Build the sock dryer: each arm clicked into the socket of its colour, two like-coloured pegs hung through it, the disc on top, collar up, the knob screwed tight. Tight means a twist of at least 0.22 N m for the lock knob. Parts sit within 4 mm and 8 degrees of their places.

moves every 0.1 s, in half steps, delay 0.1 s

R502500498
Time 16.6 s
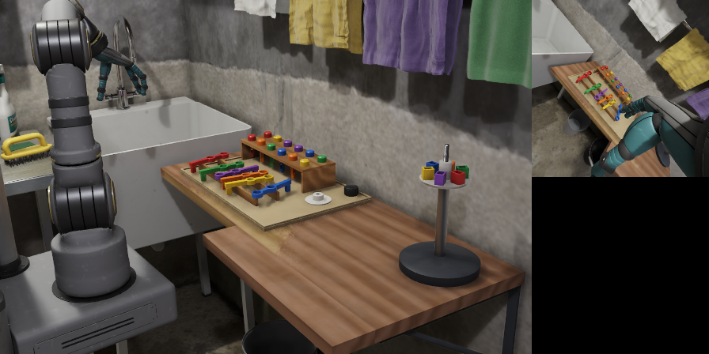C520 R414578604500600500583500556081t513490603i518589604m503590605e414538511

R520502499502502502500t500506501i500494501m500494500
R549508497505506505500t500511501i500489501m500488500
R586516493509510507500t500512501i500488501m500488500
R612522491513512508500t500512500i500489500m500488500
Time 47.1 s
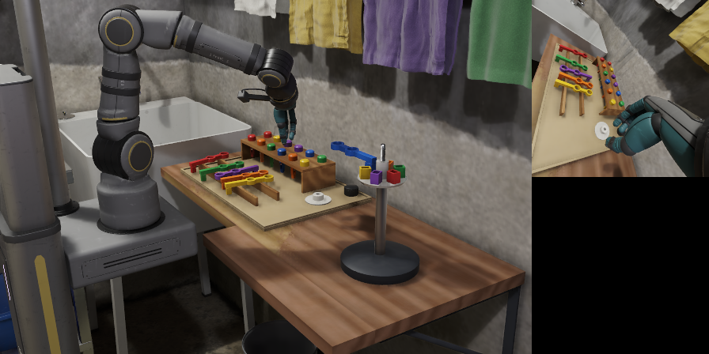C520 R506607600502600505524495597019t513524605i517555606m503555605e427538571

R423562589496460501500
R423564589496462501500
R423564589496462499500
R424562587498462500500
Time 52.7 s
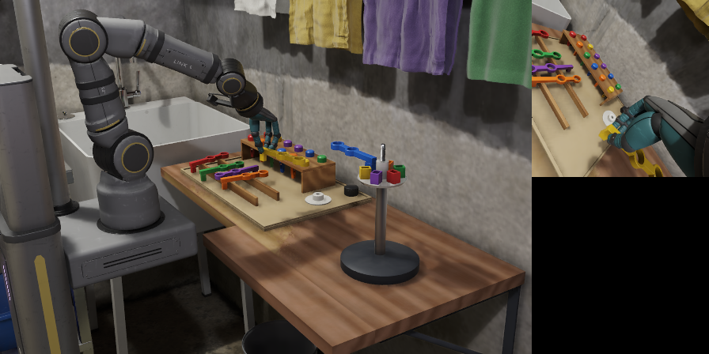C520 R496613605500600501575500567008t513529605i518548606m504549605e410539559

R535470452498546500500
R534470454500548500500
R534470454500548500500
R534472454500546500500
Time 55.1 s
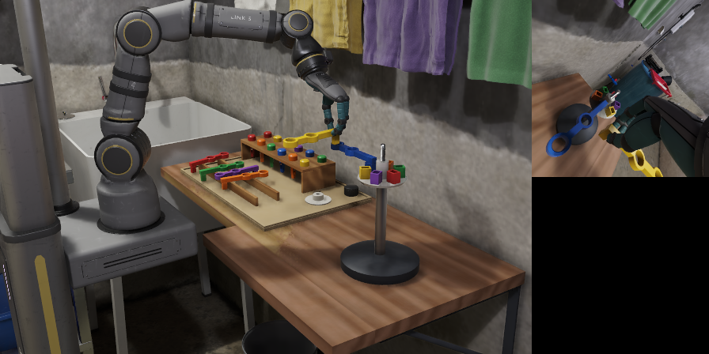C520 R532589554500600501554501416007t514529605i518549606m504549605e436539572

R534500454498548500500
R534500454500546500500
R535500452500546500500
R533504452500546500500
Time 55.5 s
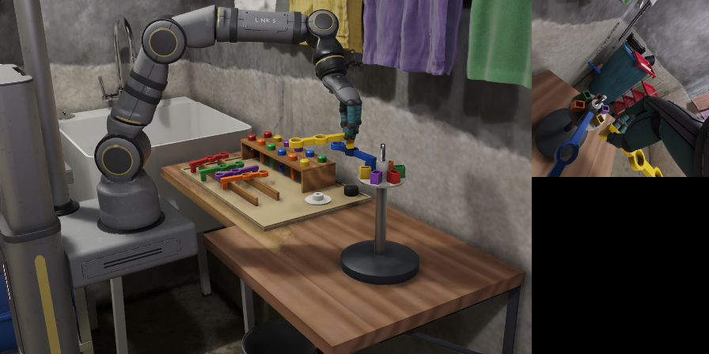C520 R538589546500600500527500404007t514529605i518549606m504549605e448544571

R530516458498542500500
R525534467498534500500
R517538478498522500500t501514495
R508526489
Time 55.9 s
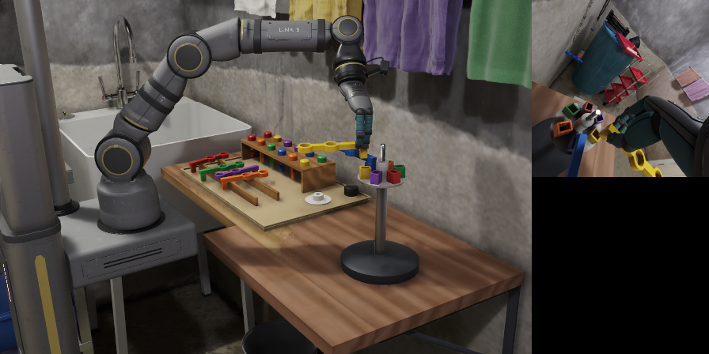C520 R543593539500600500503500400007t514529605i518549606m504549605e460551570

R503512496
hold
hold
hold
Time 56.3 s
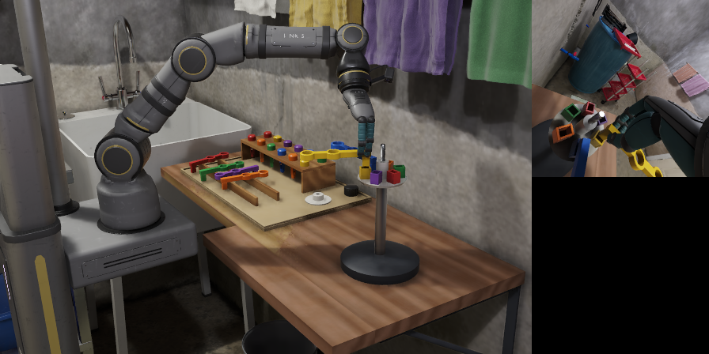C520 R543595538500600500500500400007t514529605i518549606m504549605e462553570

hold
hold
R500498502
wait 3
R500508502498500502500
R499514504496500501500
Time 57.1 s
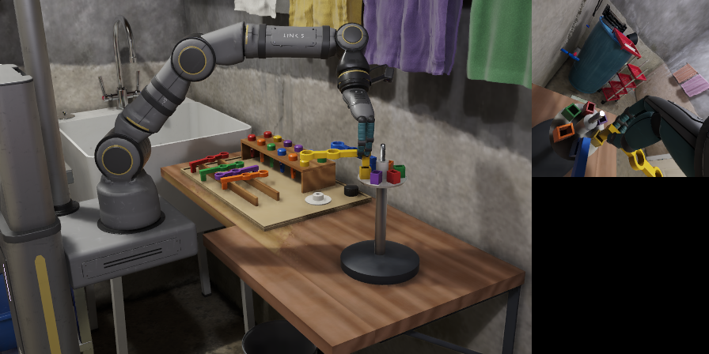C520 R543595538500600500501500400007t514529605i518549606m504549605e462553570

R502520502
R502520500498500502500
R500516500
hold
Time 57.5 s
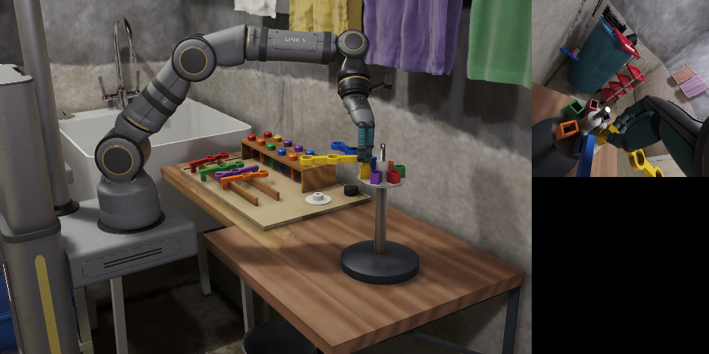C520 R543599539499600498501498400007t513529605i518549606m504549605e463553570

hold
hold
R500506500t500510497i500492497m500497499
R500512500t500504499i500497499m500499500
R500512500t500499500i500501500m500501500
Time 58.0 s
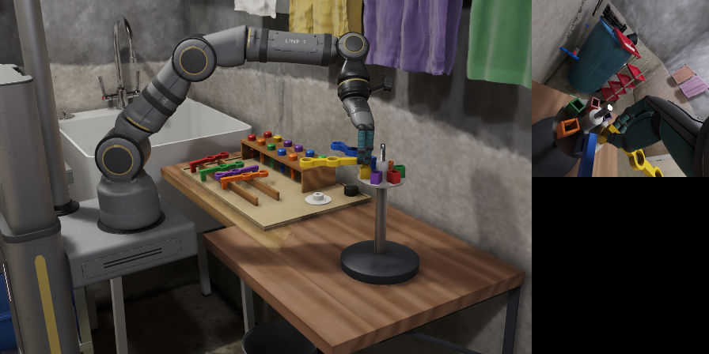C520 R543600539498600498501498400008t513529605i518549606m504549605e463553570

Rt500499500i499502500
Rt500499500i500502500m500502500
R502496500t500498500i500502500m500503500
R502482500t500495500i500506500m500505500
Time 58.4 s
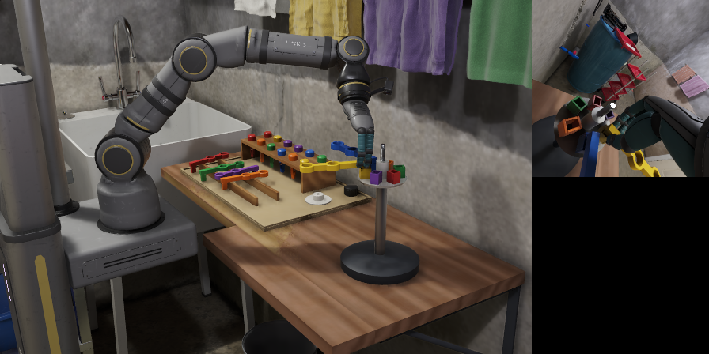C520 R543601539498600498501498400011t513527605i518551606m504551605e463553571

R502470498i500505500m500503500
R503470492494500499500t500498500
R504480486488500498500i500500499
R506492485484500496500
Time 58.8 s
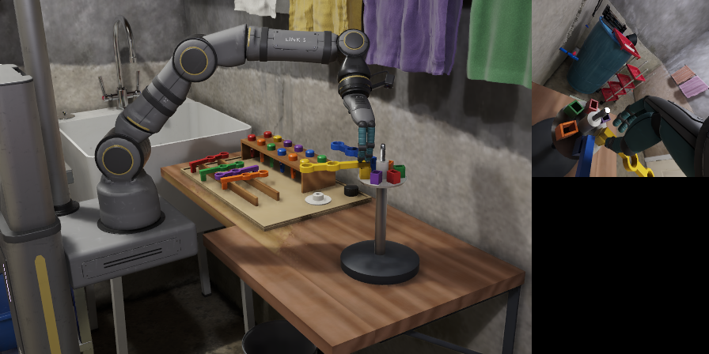C520 R543597538498600497501497400020t513523605i518556606m504555605e463554571

R506500485484500496500
R504508488
R501516494494500499500
R500522498
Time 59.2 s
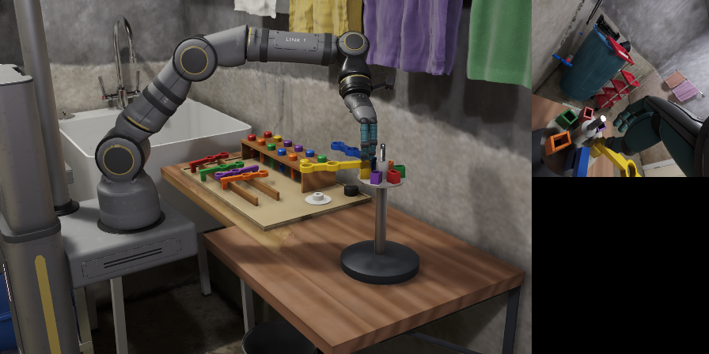C520 R544597535500599488500488401020t513523605i518555605m504555605e463554571

R500524500
R500530500t499500500
R502536498
R503536496
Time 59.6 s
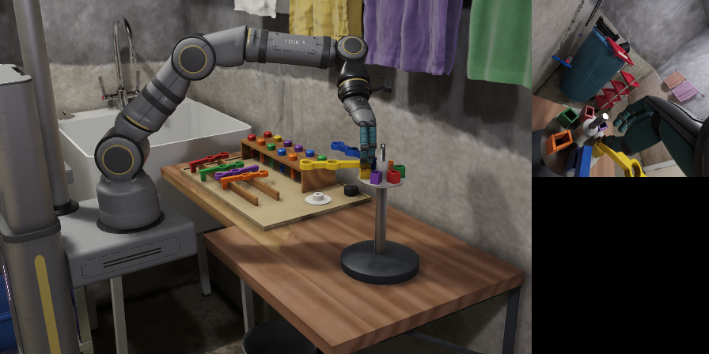C520 R544598536502599488500487401017t514525604i518555605m504555605e463553572

Rt497497501
Rt497496501
R503530492t497495502
R503520492t496495502
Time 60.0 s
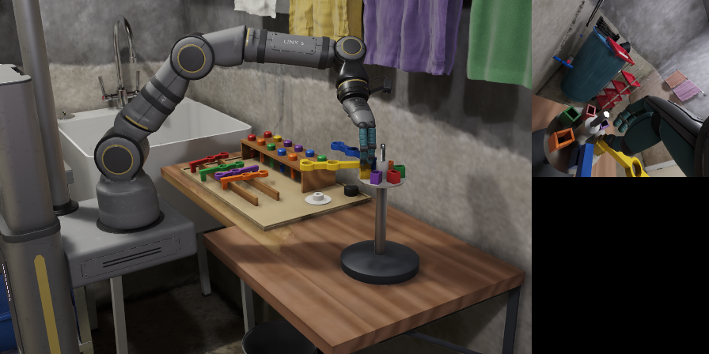C520 R544599536503599488501488401016t514526603i518555605m504555605e462553572

R503506494t496494502
R503494494
R502486498t496495501
R500484500
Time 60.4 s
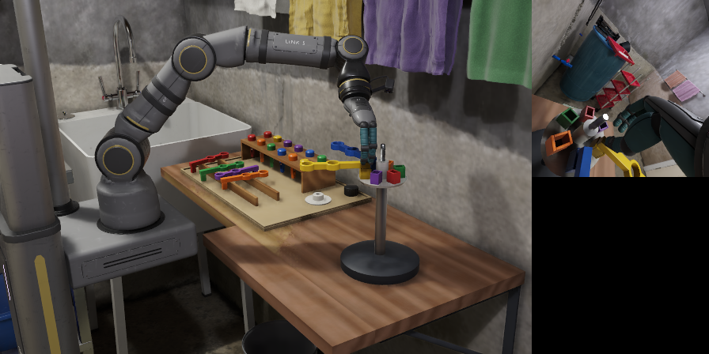C520 R544598535501599488500488401020t512522605i518555605m504555605e463554572

Rt500501500
Rt502503499
hold
hold
